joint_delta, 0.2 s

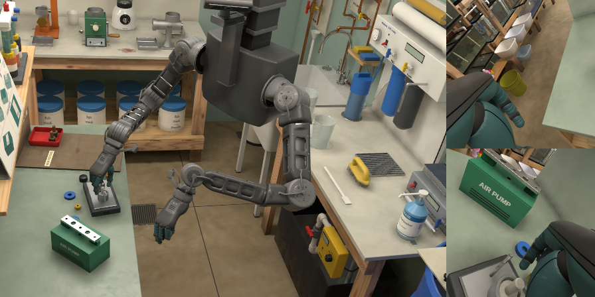R joints -1 34 -21 113 18 -61 20, 480 -223 90, 1 -1 -100, 98 20 1, 32, tips 15 14 125, 15 80 126, 7 43 74, -10 40 66. L joints 30 38 -43 110 18 -82 56, 553 202 188, 1 1 -100, -98 -18 -1, 16, tips 15 -25 124, 15 -69 126, 7 -43 74, -10 -40 66. Torso joints 631. Base. Camera 1422 1078 1342, -66 -52 -54, -68 73 12

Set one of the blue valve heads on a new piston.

R515514516541524450503501t500500500i500501500m500500499r500500500 L500500500500500500500499t500500500i500500500m499500500r500500500 B500500500
